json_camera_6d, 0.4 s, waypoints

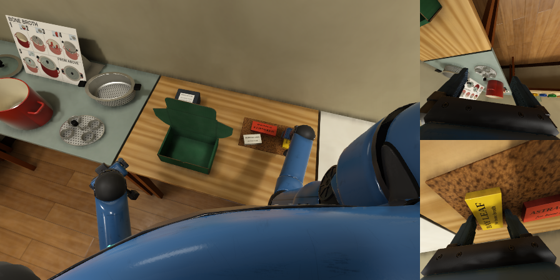R 396 -13 987, 17 3 99, -93 -33 17, 64. L -358 112 716, -46 -4 89, -70 63 -33, 94. Base. Camera 895, 0 -46 -89
{"right": {"position": [0.396, -0.013, 0.987], "rotation": [-0.332, 0.943, 0.024, -0.928, -0.331, 0.170], "gripper": 0.064}, "left": {"position": [-0.358, 0.112, 0.716], "rotation": [0.549, 0.771, 0.322, -0.699, 0.635, -0.329], "gripper": 0.094}, "base": [0.000, 0.000, 0.000]}

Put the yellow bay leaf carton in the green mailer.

{"right": {"position": [0.396, -0.012, 0.987], "rotation": [-0.332, 0.943, 0.024, -0.928, -0.331, 0.170], "gripper": 0.058}, "left": {"position": [-0.358, 0.112, 0.716], "rotation": [0.549, 0.771, 0.322, -0.699, 0.635, -0.329], "gripper": 0.094}, "base": [0.000, 0.000, 0.000]}
